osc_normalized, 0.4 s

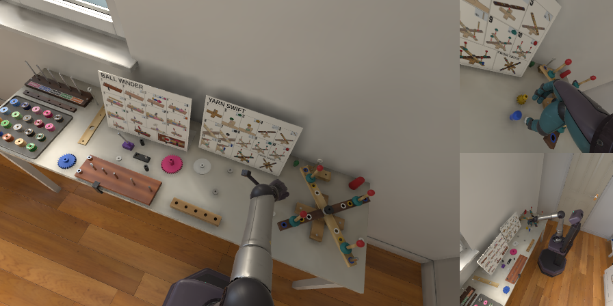R 529 -35 145, 0 -1 -100, 87 -49 0, 40, tips 15 19 124, 23 74 125, 6 75 125, -10 40 66, -22 39 59. Base. Camera 115 79 1058, 50 9 -86, 35 -93 10

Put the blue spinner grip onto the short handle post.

[-0.003, 0.000, -0.172, 0.000, 0.000, 0.000, 0.17, 0.000, 0.000, 0.000, 0.000, 0.000, 0.000, 0.000, 0.000, 0.000, 0.000, 0.000, 0.000, 0.000, 0.000, 0.000, 0.000, 0.000, 0.000]
